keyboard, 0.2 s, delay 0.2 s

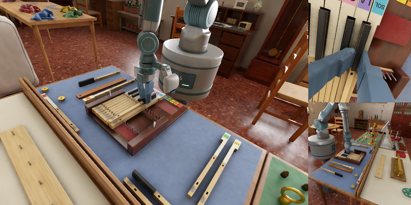R 10 415 564, 7 100 -7, 75 -10 -66, 10. Base. Camera 1196, 6 60 80, 100 -10 0

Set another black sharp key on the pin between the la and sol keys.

> f1 s1 z10
